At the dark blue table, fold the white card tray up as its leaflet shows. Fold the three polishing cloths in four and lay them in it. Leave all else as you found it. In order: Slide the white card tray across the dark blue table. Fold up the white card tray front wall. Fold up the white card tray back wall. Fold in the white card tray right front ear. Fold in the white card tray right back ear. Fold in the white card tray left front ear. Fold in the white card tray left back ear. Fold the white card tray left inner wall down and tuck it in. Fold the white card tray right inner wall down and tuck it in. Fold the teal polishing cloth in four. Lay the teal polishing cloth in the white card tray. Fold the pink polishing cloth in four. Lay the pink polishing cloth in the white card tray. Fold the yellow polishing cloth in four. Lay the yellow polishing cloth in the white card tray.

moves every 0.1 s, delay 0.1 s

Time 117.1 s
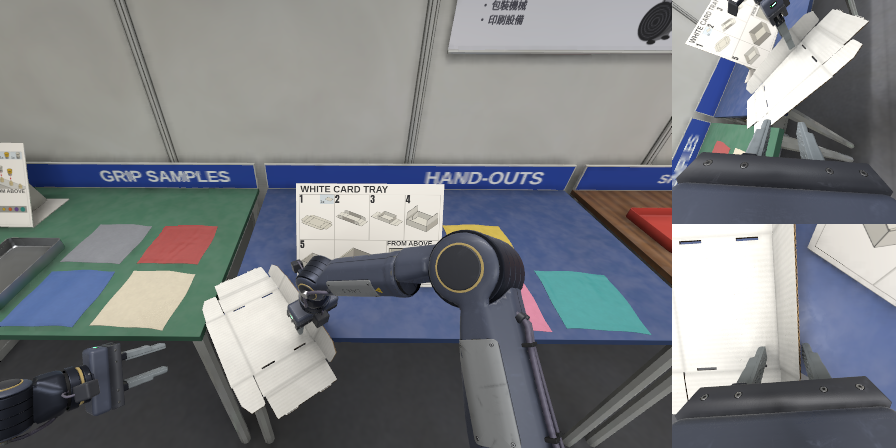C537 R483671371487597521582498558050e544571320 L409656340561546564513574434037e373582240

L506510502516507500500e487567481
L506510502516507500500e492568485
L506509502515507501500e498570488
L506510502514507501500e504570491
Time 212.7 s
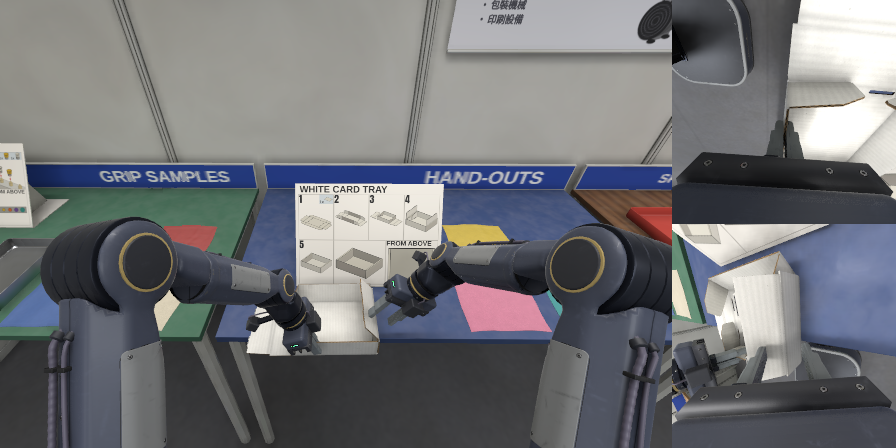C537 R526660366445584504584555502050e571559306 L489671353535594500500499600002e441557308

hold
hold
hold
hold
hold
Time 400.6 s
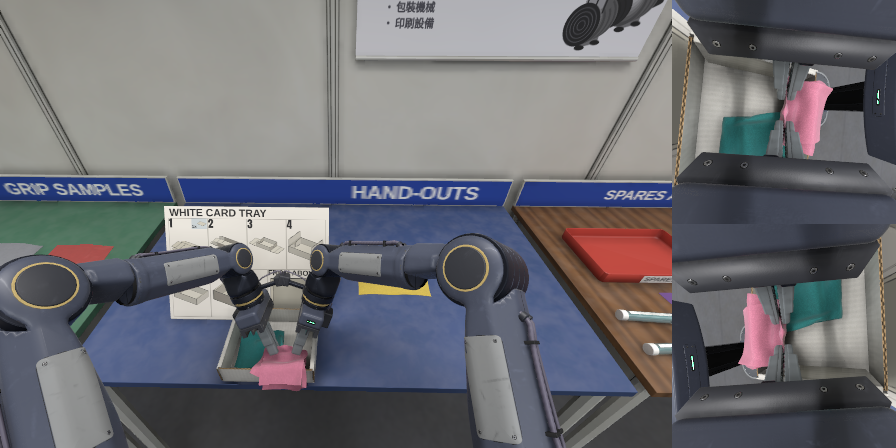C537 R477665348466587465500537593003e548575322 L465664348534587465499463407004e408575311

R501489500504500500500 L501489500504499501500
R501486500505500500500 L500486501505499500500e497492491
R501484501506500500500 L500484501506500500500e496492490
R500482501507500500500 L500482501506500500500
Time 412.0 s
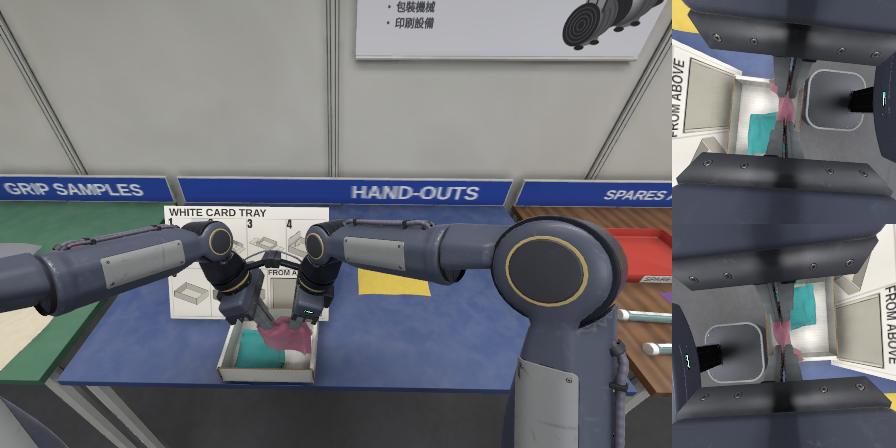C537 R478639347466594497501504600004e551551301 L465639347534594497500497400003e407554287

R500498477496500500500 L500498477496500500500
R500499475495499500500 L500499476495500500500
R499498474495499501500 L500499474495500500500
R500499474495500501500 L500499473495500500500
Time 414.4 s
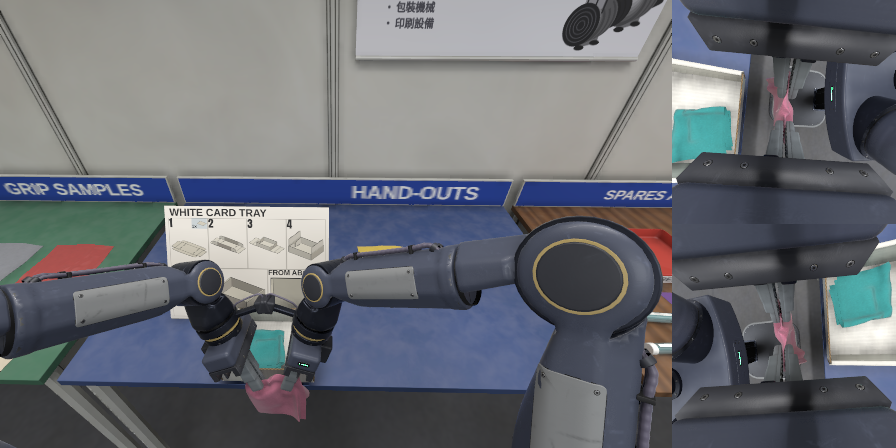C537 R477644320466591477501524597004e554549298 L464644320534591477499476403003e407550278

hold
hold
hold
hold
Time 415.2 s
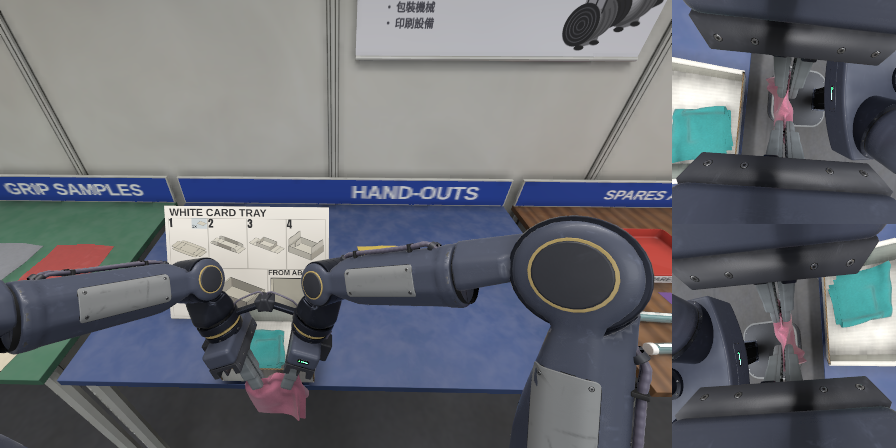C537 R477645321465591476501526596004e553550299 L464645321534591475499474403003e407551279

R499502505497501500500 L499502505497501501500
R499502505497501500500 L499502505497501500500
R499502506497501500500 L499502505497501500500
R499502506497501500500 L499502507497501500500
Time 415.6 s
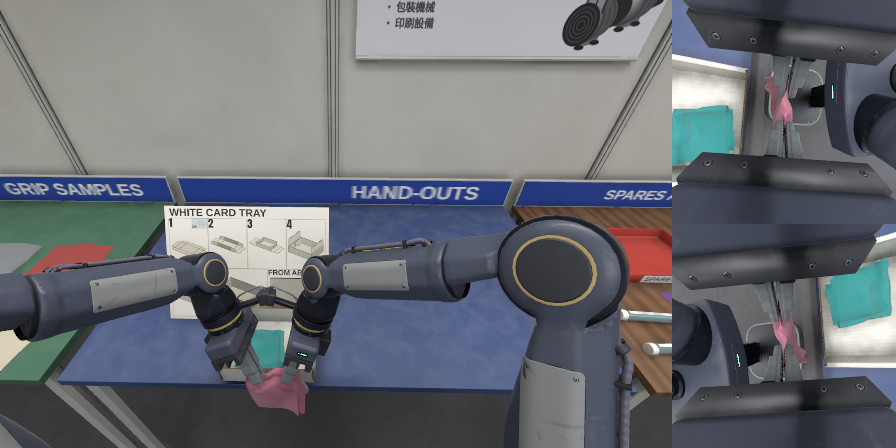C537 R476646323465590473503530595004e552552302 L463646323533590471498470405003e406553284

R499502506497501501500 L499503507497501500500
R499503507497501501500 L499504508497501500500
R500504508498501500500 L500504508498501500500
R500505508498501500500 L500504508498501500500
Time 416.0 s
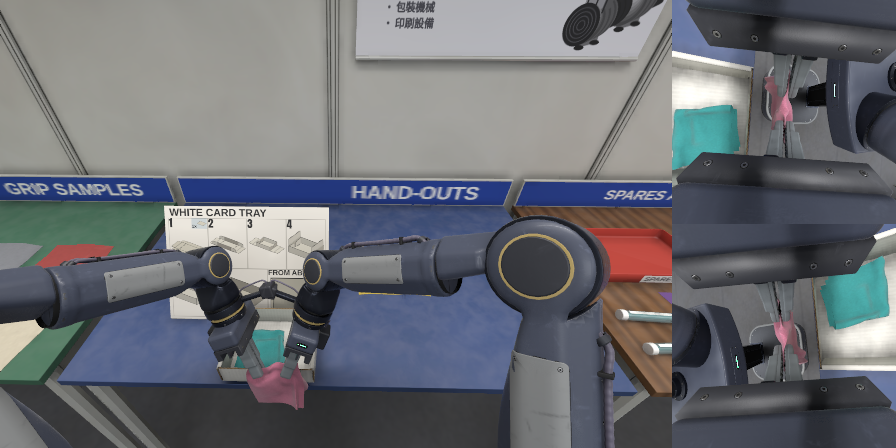C537 R475647327464588469504534594004e552555305 L463647327533588466496465406003e405557289

R500504508499501500500 L500504508499501501500
R500505508499501500500 L500505509499501501500
R500505509499502500500 L500506510499502500500
R500506510 L500505510
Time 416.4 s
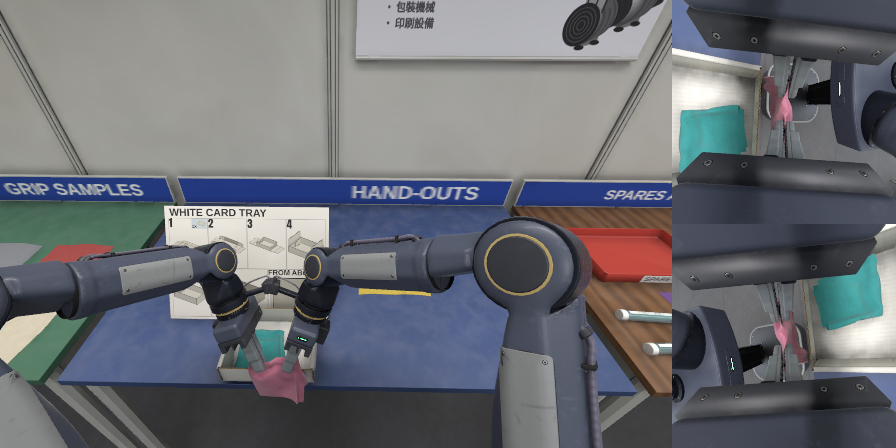C537 R475650331464588468506536593004e550557308 L462650331532588464495463407003e405560294

R500506510499501500500 L500506510499501500500
R501506509499501500500 L500507510
R501507509 L500507510500501500500
R500508509500501500500 L501507509500502500500
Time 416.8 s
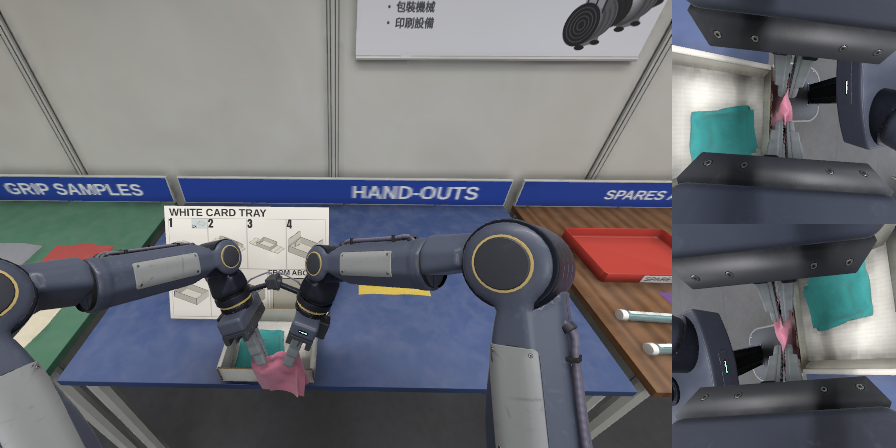C537 R475653335463587468507537592004e549561311 L462653336531587462493462408003e406564299

R500507509500502500500 L501507510
R501508510 L501508510500501500500
R501508510500501501500 L500508510
R501508509500501501500 L500508510500501501500
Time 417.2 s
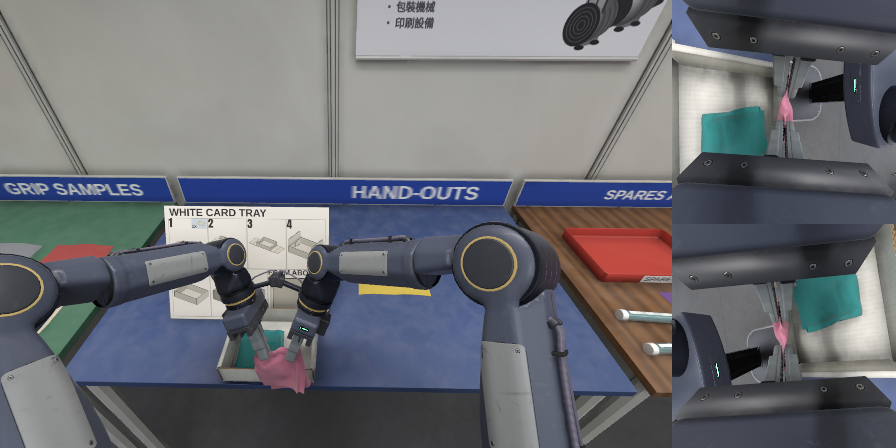C537 R475656340463587468509537592004e548564314 L462656341531587461491462408003e406568304

R500508509500502500500 L501509510500502500500
R501509509500502500500 L501509509500502500500
R500509508500502500500 L500509508
R500509507 L501509508501501500500e500513510
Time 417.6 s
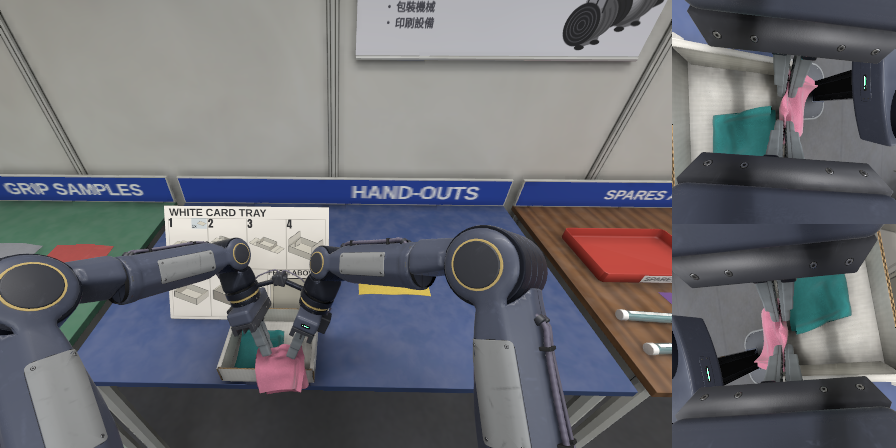C537 R475660344462587469511538592004e548567317 L462660345530587460489462408003e408572309

R500510507500502500500 L501510508501502500500
R501510508 L500510508
R501509508501501500500 L501509508501501500500
R501508508502501500500 L501508508502501500500
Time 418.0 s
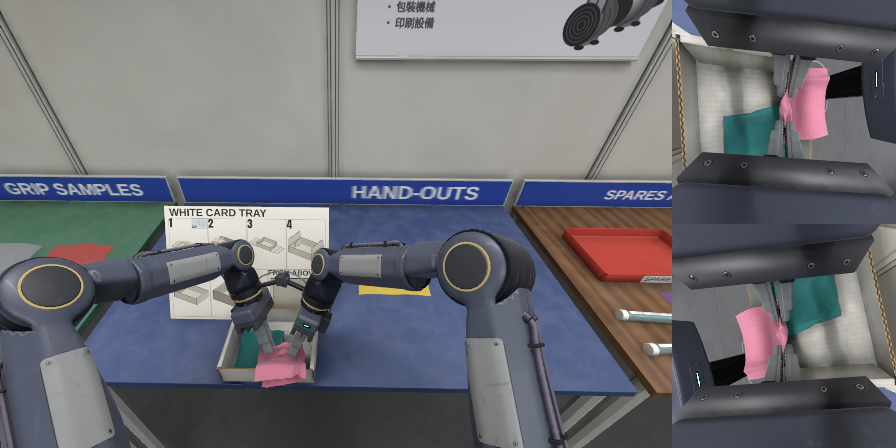C537 R475665347461587470513538592004e546571320 L462665349529587461488463408003e408577312

R501506508503501500500 L500506509502501500500
R501506509503500500500 L500506509502500500500
R501504509503500499500 L500505509503500500500
R501503510503500499500 L500503509504500500500
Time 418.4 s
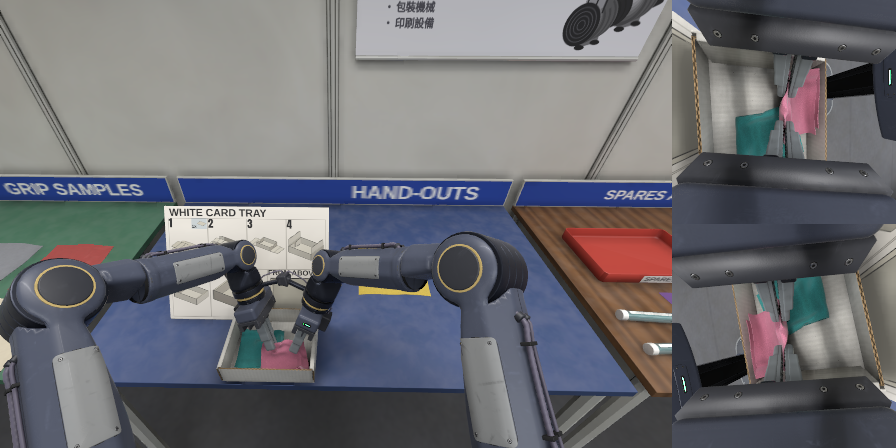C537 R475668351461588473514534593004e546573321 L462668353529588463487465407003e409580315

R500501509503500500500 L501501510504500500500
R500501509503500500500 L501501510504500499500
R501500509504500499500 L501501509504500499500
R500500508504500499500 L500500507504500500500
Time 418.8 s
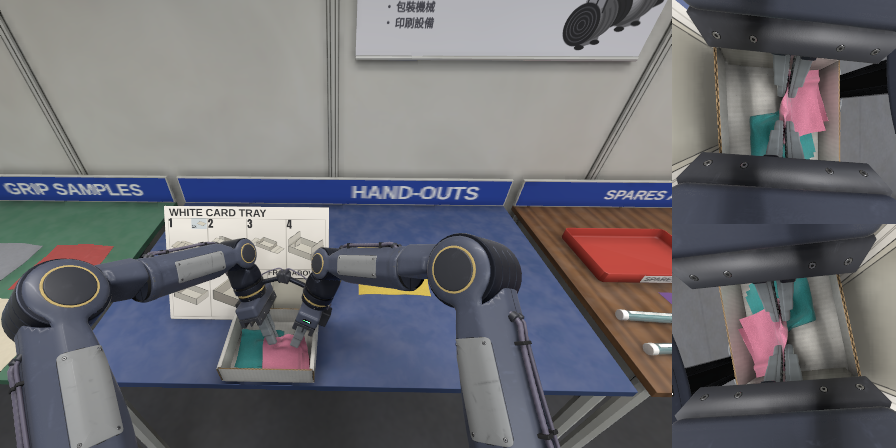C537 R475669356462590478514530594004e544574321 L462669358530590468486471405003e409581315

R500500507504500500500 L500500507504500500500
R501501507504500500500 L500500507504500499500
R501501506504500500500 L501501506504500499500
R500501505504500499500 L501501506504500500500
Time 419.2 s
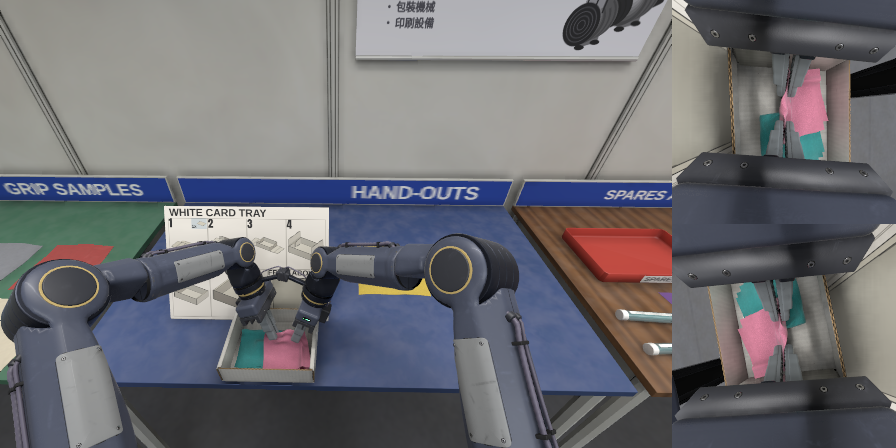C537 R475669359463591483514524596004e543574321 L462669361531591473486476404003e409581315

R501501505504500499500 L501501505504500500500
R501502505503500500500 L500502504503500500500
R501502503503500500500 L500503503502500500500
R501503503 L500503503502500500500
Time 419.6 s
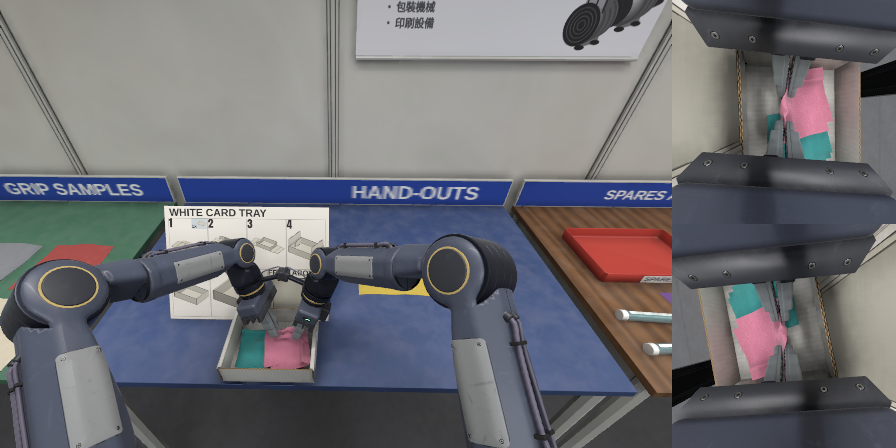C537 R475670362464592487514519597004e543574321 L462670363531592477486481403003e409581315

hold
L501500500
hold
hold
R500499499501501500523 L501499499501500499523
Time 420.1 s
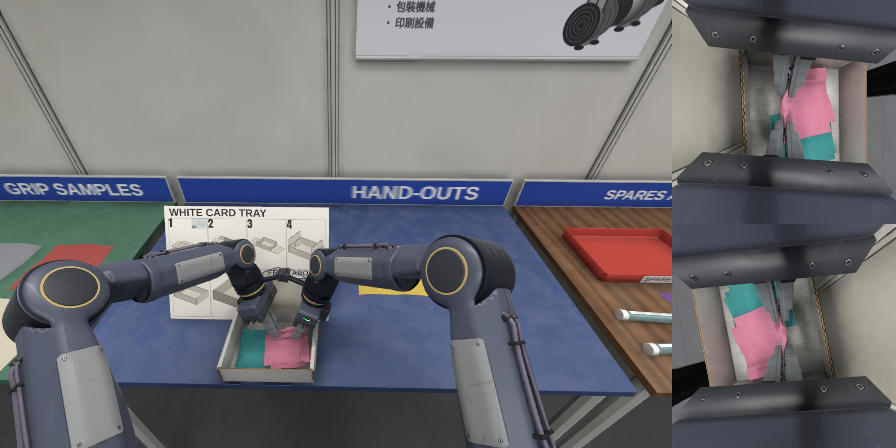C537 R475671362464592488514518597004e542574321 L462671364531593479486482403003e409582316

hold
hold
L501498499
R500497500 L501496500
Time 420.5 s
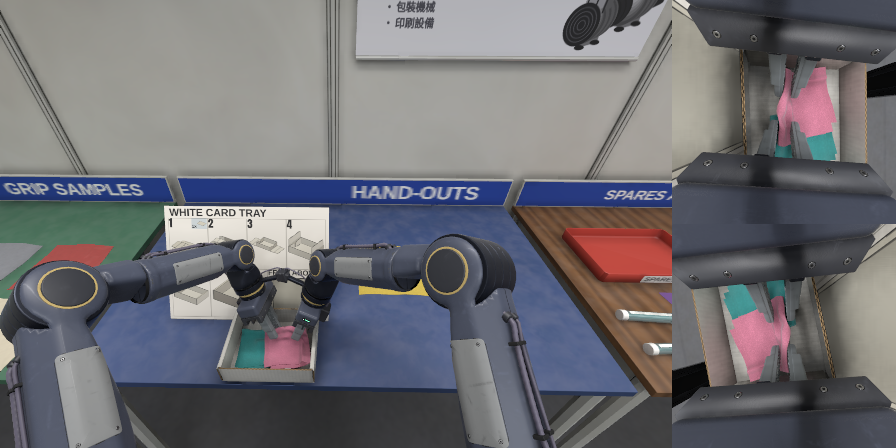C537 R475671362464593489515517597018e542574321 L462671364532592479486483402025e408582315

R500495501501500500500 L501494501501501500500
R500492502 L501493502
R501491503501500500500 L501491503501500500500
R501489503502500500500 L501489504502500500500
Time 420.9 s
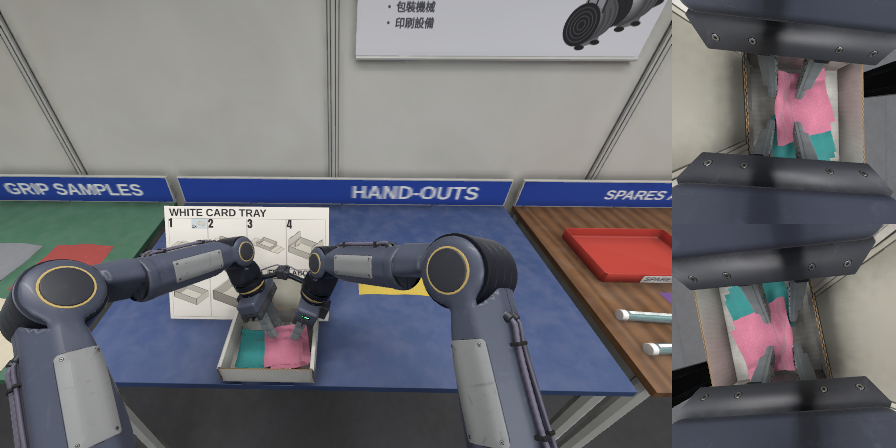C537 R475669363464593490515516598027e542573321 L463669365532593480485484402026e409581315

R501487503 L500487504502500500500
R501486502502499499500 L500486502502499500500
R501486501503499499500 L500486500502499500503
R502485499503498500500 L499485497503499500500
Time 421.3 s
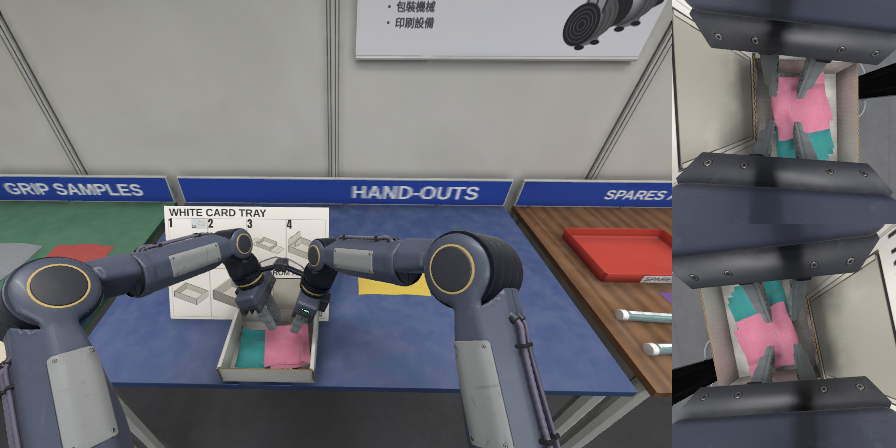C537 R475664365465593493514513598027e542571319 L462664367532593483486487402026e409578314

R503484497503498500503 L499484496503498499500
R503485495503498500500 L499485495503498499500
R502486495503498500504 L499486495503498500504
R502486496503498500500 L499486495503498500500
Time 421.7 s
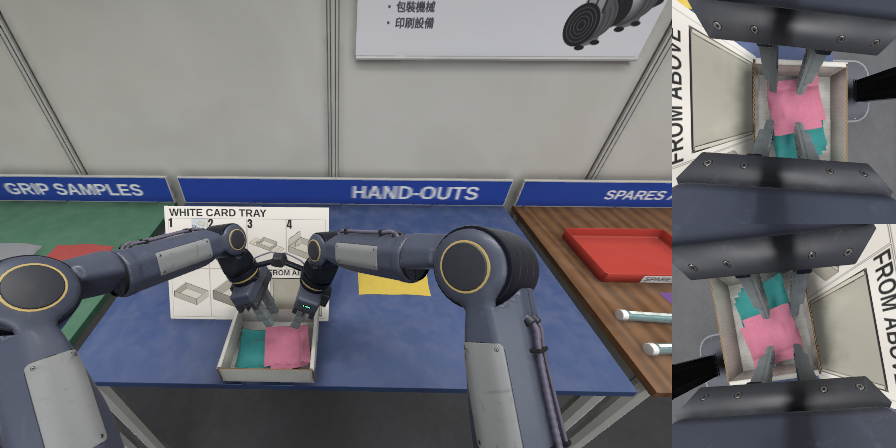C537 R476658364465594496512509599027e544566316 L462658365533594488488491401030e407574309

R502486496503498500500 L499487495503498500500
R502488496503498499500 L499488496503498500500
R502490497 L499489497
R502493497501499500500 L500492497501499500500
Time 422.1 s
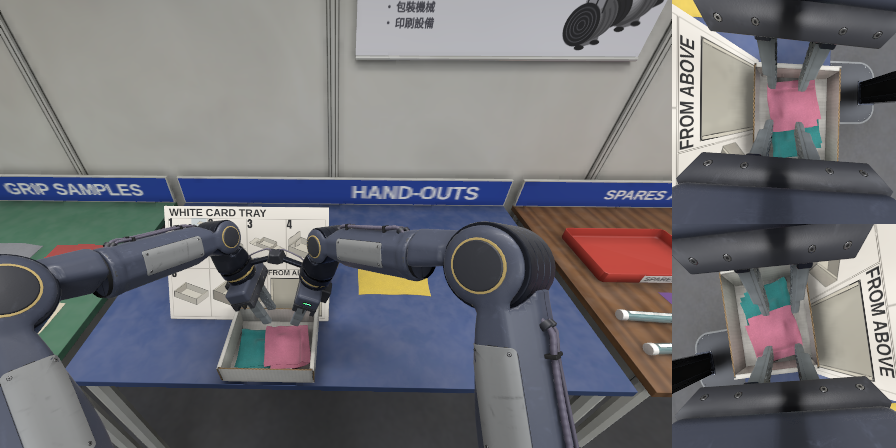C537 R476652363466594499509504600031e545562313 L461652364533594493491495400030e406569305

R501494498501499500500 L500494497501499500500
R501496498
L501498499
R501499499
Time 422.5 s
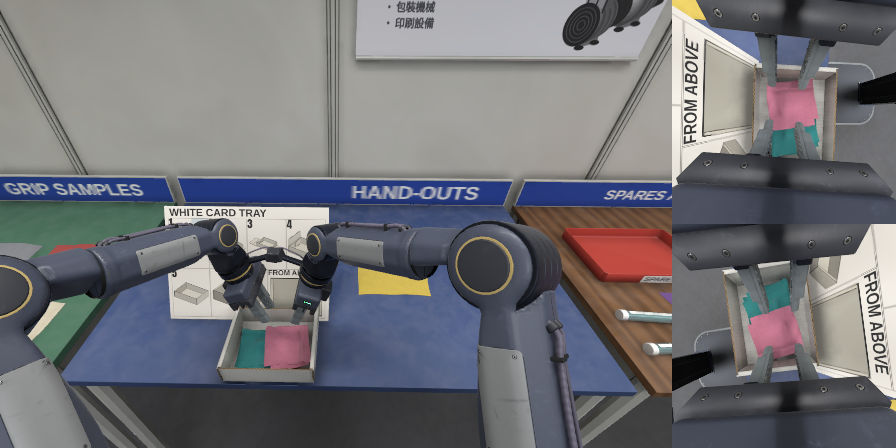C537 R477650362466594499508503600031e545561311 L461651363534594494492496400030e406567302

L501499499501500500500
hold
hold
R506500500 L504499500
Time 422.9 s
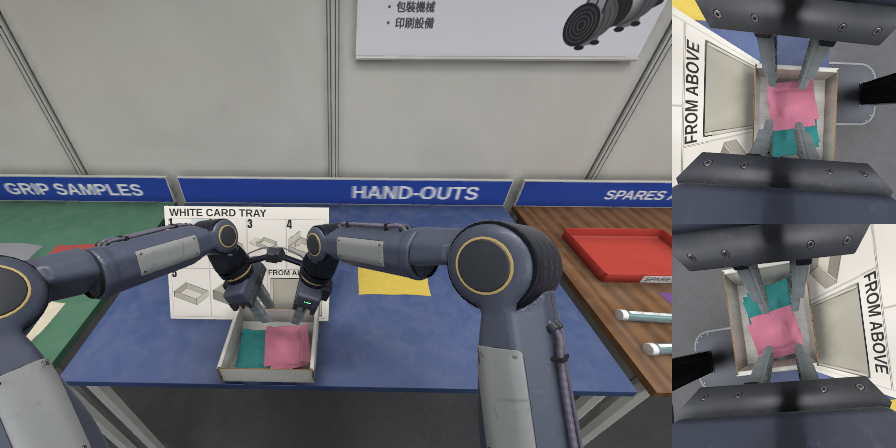C537 R477650362466594499508503600031e545561311 L461650363534594495492497400030e406567302

R512500501501499499503 L508499500499500501503
R517499501501499498500 L512499500500500503500
R520499501500499497500 L515499501500499503504
R524499501500499496500 L518498501501499504500
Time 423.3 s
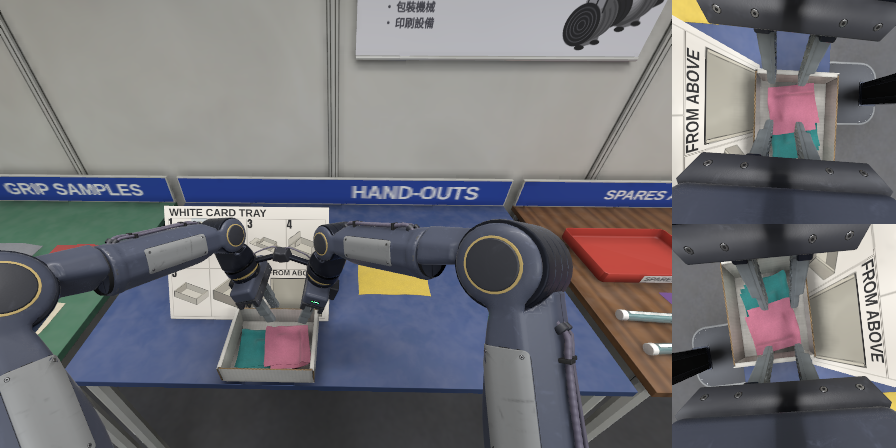C537 R482650363468595500507503600033e547560311 L464650364531595494493497400033e408566304

R526499501500499496500 L519499501501499504500
R530499501500499496500 L522499501501499505500
R533499502500499495503 L523499502501499505500
R534499502501499494500 L524498502501499505500
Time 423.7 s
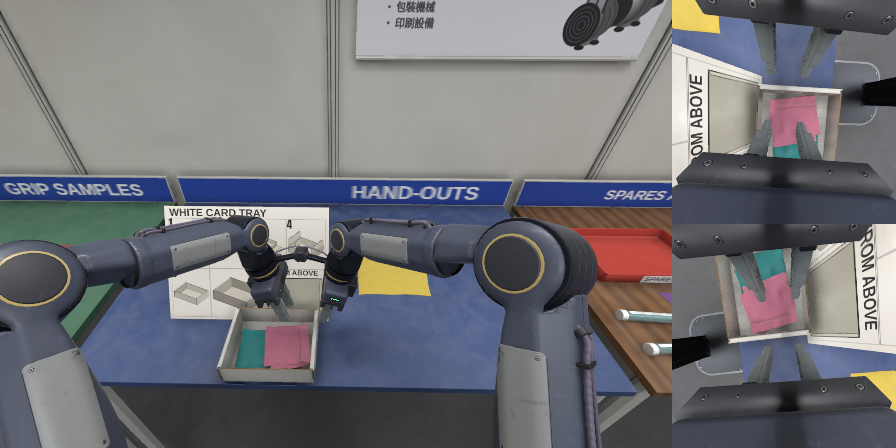C537 R493650364474596499506502600037e552558309 L473650365525597496494497400034e414565307

R536498503501499494500 L526498502501499506503
R537498503500499494500 L527498502501499506500
R537499503500499494500 L526498502501499506505
R537499502500498494500e507496495 L526499502501499506500e524505512
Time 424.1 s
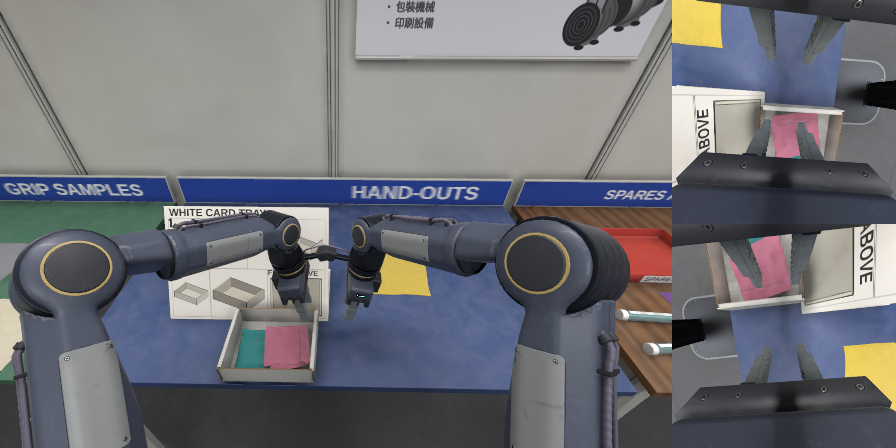C537 R509650365482598499504501600037e556556307 L484650366517598497496498400039e424565311

R535499502501499494504 L526499502501499505500
R534499503501499494500 L525499501501499505500
R533499503500499495500 L523498501501499505500
R531498503500499495500 L522498501501499505500
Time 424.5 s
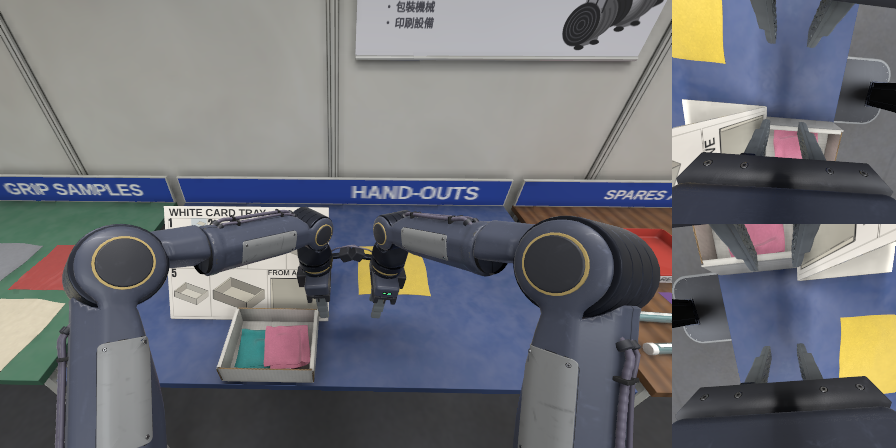C537 R524650366491600500502501600037e560555304 L495649367509600499498499400039e434566315

R528498502501499495505 L519499501501499505503
R524499501501499496500 L517499501500500504500
R520499501500499496500 L515499501500500503500
R517499501500500497500 L512499501501499502500
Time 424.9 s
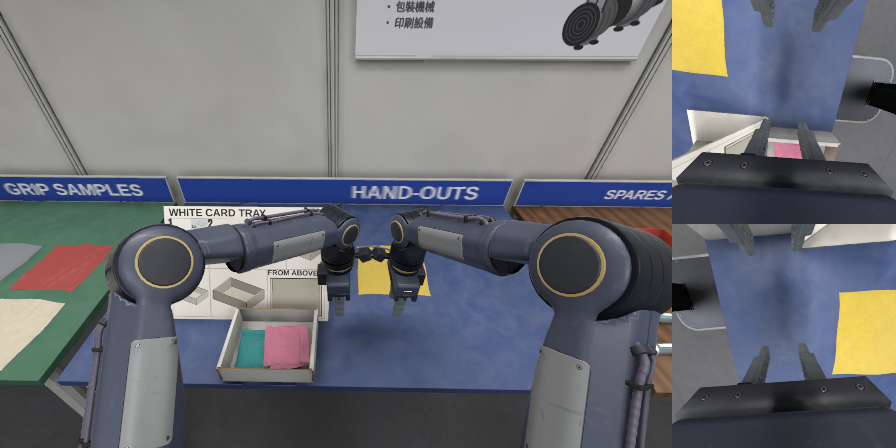C537 R535650367497600500501500600042e563554303 L503649368503600499499499400041e444567318

R512499501501500498500 L509499500501499502500
R507499500
hold
hold
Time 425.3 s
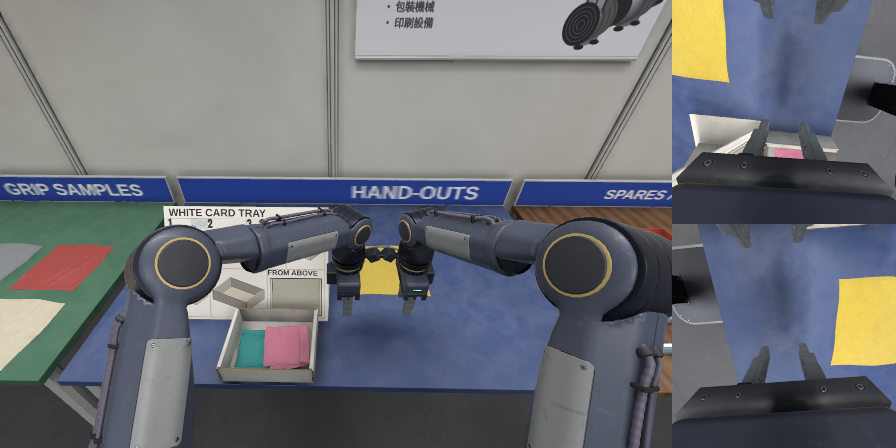C537 R540649368499600501501499600042e564554302 L506649368500600500500500400042e449568319

L500499499
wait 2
R499499499
R498499499
hold
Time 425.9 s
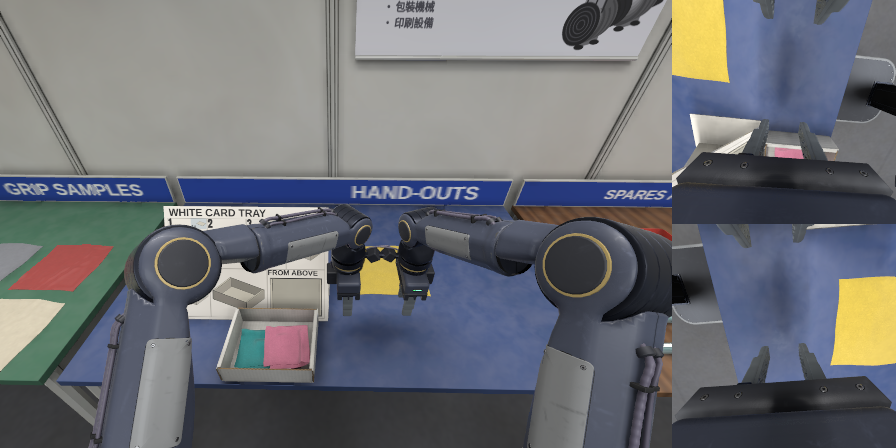C537 R540649368499600501500499600042e564554302 L506649368500600500500500400042e449568319

hold
hold
B503498500
B513493500
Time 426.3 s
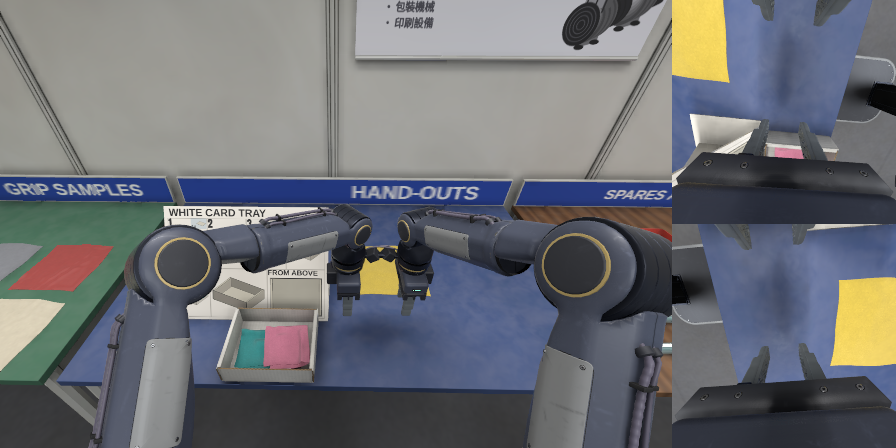C537 R539649368499600501500499600042e564554302 L506649368500600500500500400042e449568319

B526485501
B537478501
B545474501
B548472502
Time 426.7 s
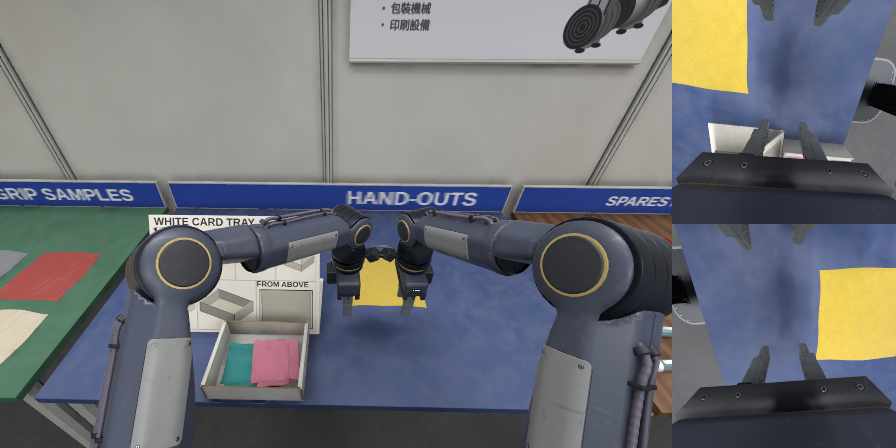C537 R540650368499600501500499600042e562554300 L506649368500600500500500400042e448568317

B549472502
B544475501
B534481501
B522487501
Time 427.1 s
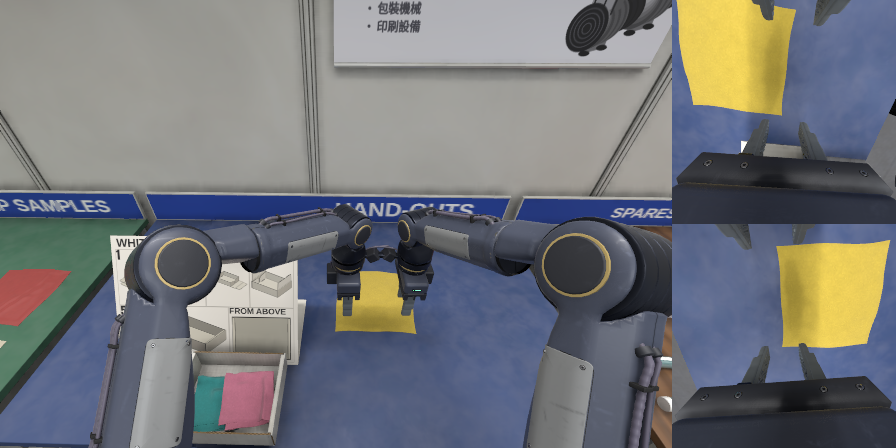C537 R539650368499600500500500600042e562554300 L506649368500600500500500400042e447568316

B509494500
hold
hold
hold
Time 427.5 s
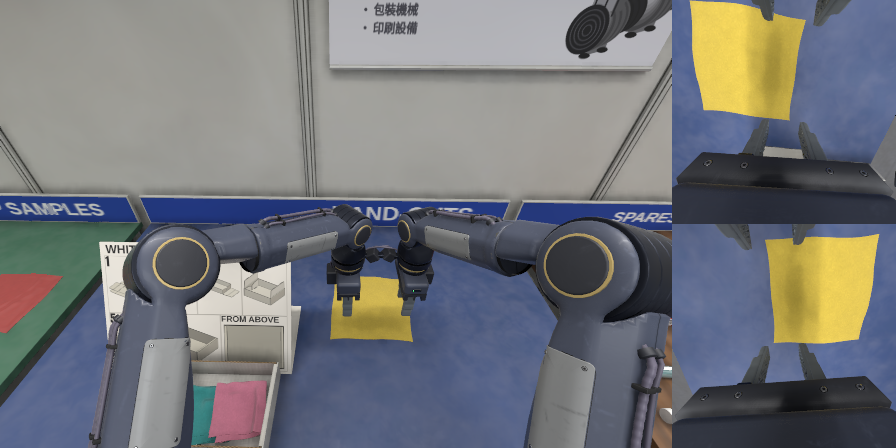C537 R539649368499600501500499600042e564553302 L506649368500600500500500400042e449568319

hold
hold
hold
R500501501 L500501502
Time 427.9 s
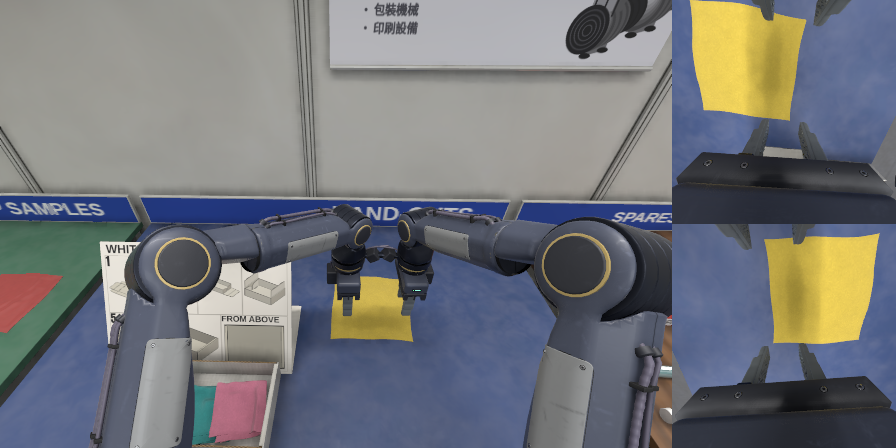C537 R539649368499600501500499600042e564554302 L506649368500600500500500400042e449568319

R500503504500501499500 L500504505500501500500
R500505507 L500507508
R500507509 L499509510500501500497
R501510512500501500500 L500510513
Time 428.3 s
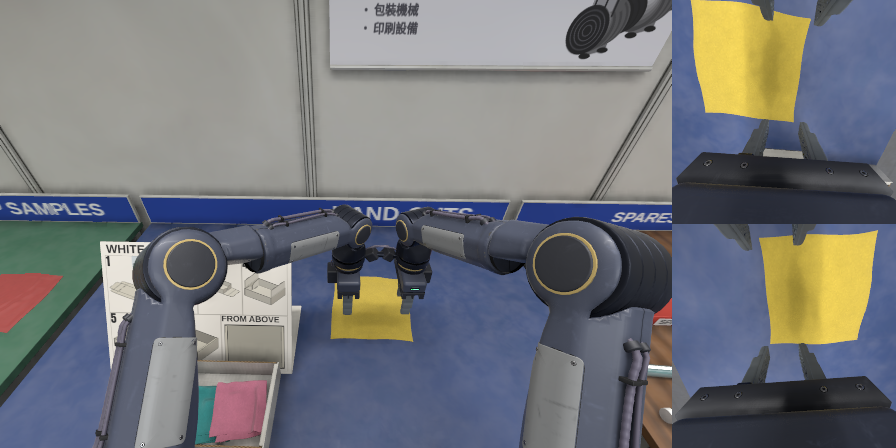C537 R540651370500600500501500600042e563555304 L506651371500600500499500400042e450570320

R501512514500501500497 L500512515501501500496
R501513515500501500500 L500513517501502500500
R501514517500502500500 L500514519
R501515518 L501515519500501500500
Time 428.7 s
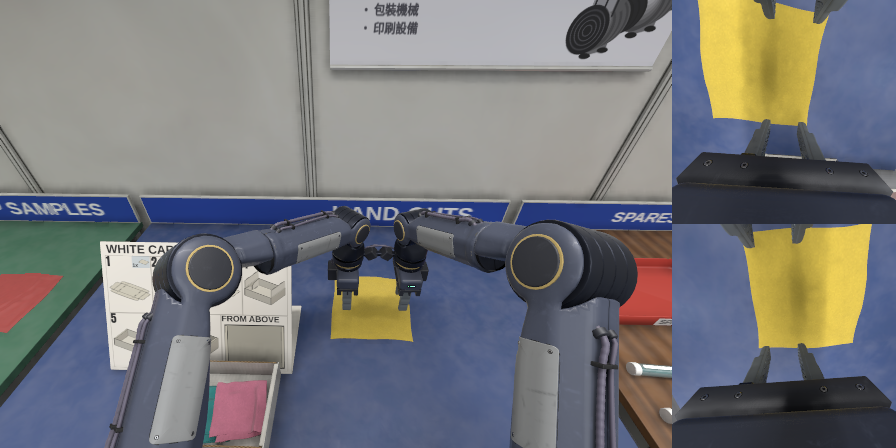C537 R540657377500600500503500600039e562560310 L506657378500600500496500400038e452576323

R501516517 L501516518500501500500
R501517515501501500500 L500517516
R500518513 L500517514501500500497
R500518511500500500497 L500518511501500500497
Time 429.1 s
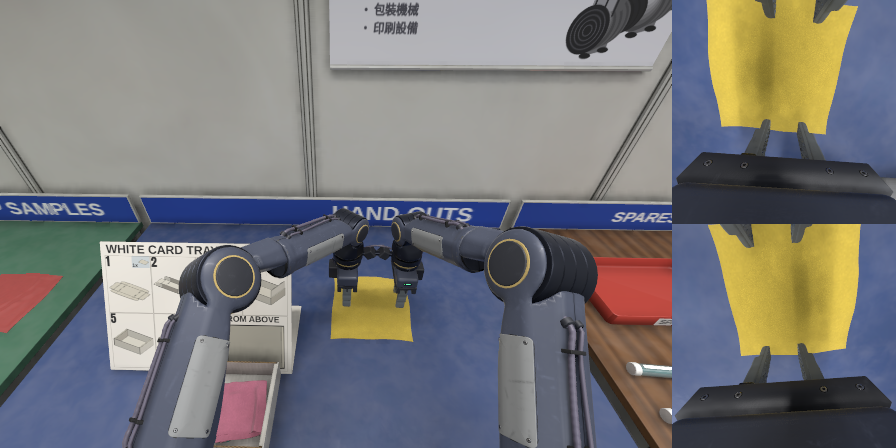C537 R541664384500600500505500600039e560568316 L507664386500600500495500400038e457585327

R500517508500500500497 L500517507
R500516504 L499516504
R500514501 L499514502
R500510500 L500511500
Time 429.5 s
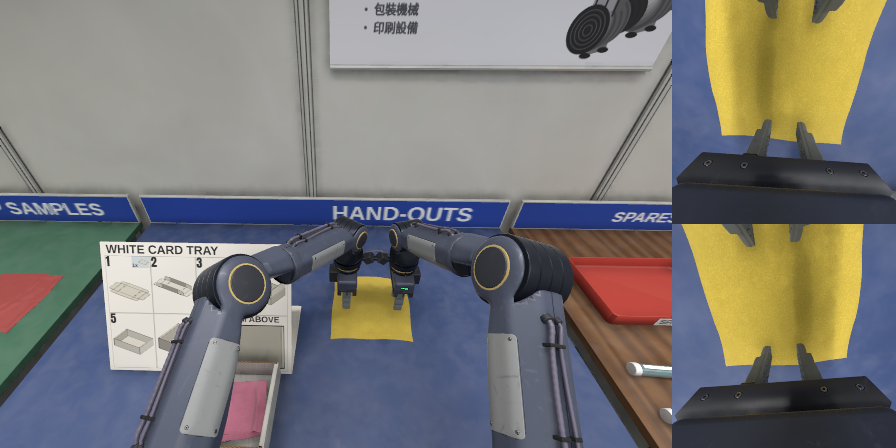C537 R541672388500600500505500600036e559574321 L507672389500600500495500400035e459591329

R500507499 L500508499
R500503499
hold
R499499499
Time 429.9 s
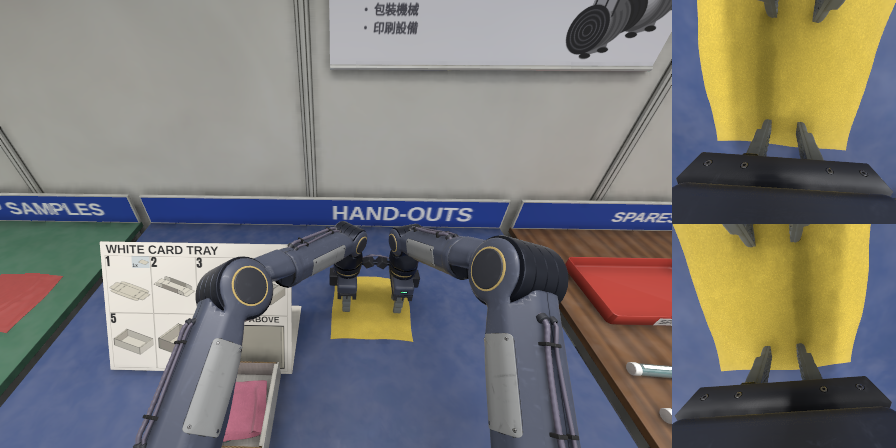C537 R541675388500600500505500600036e559576322 L507675389500600500496500400035e460593330

hold
hold
hold
L499499499
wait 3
R500500499 L499500499
R500501499 L499501499
R500503499 L499503499
R500503499 L500503499
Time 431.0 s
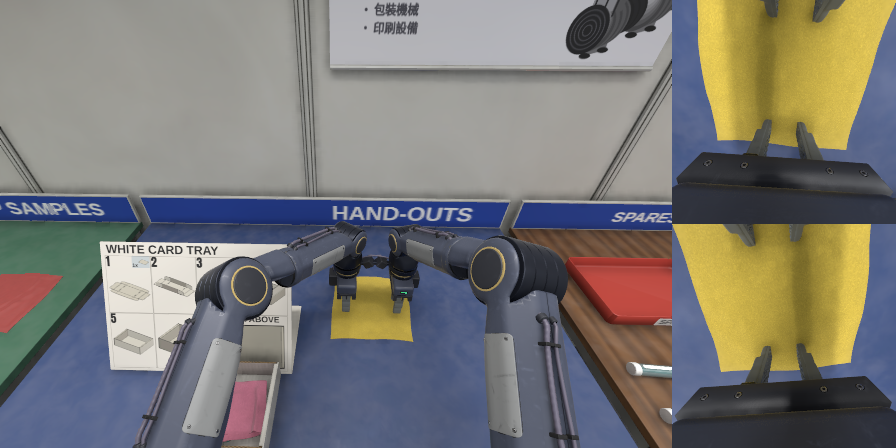C537 R541675388500600500505500600036e559576322 L507675389500600500495500400035e460593330

R500503499 L500503499
R499502499 L500502499
R499503499500500500497 L499503499500500500497
R499503499500500500496 L499503499
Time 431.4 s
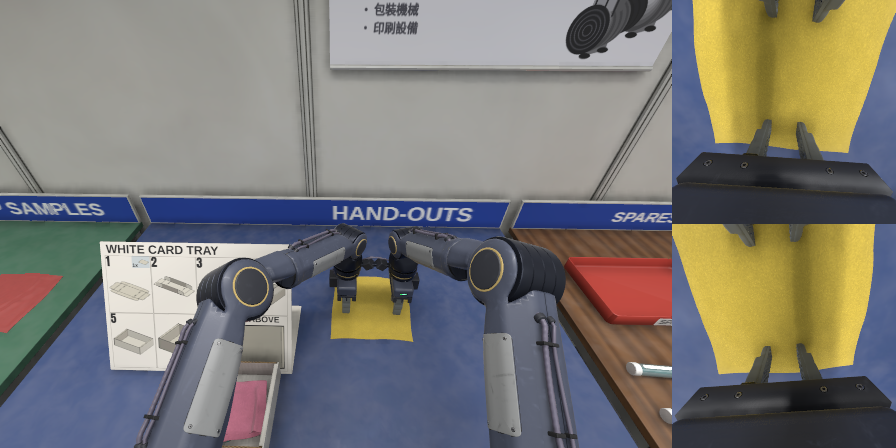C537 R541677388500600500505500600036e559577323 L507677389500600500495500400035e460594330

L499504499500500500496
hold
R500503499
L499503499
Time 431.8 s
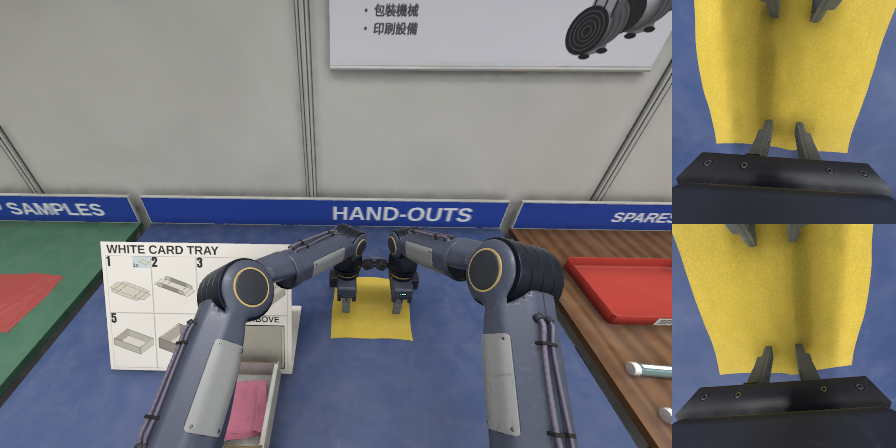C537 R541677388500600500505500600032e559578323 L507677390500600500495500400032e460594331

R500503499500500500496 L499503498500500500496
hold
hold
L499502499
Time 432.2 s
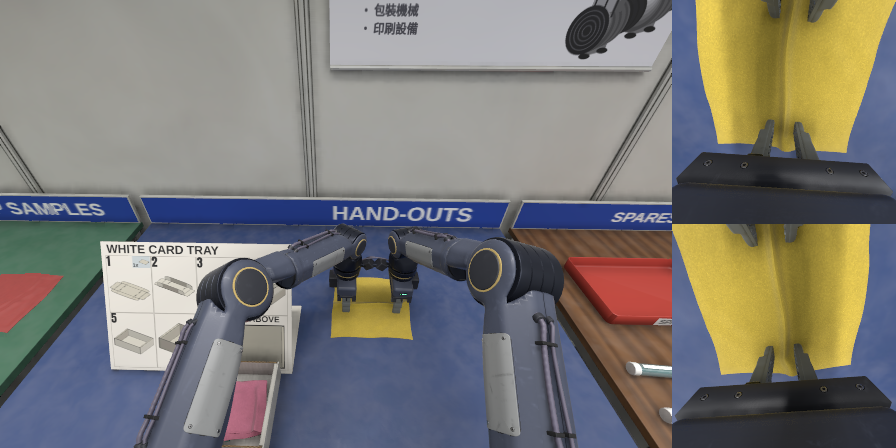C537 R541677388500600500505500600028e559578323 L507677390500600501495501400028e460594331

R500502498500500500496 L499502499500500500496
hold
L499503499
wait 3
R500503499500500500493 L499503498500500501493
hold
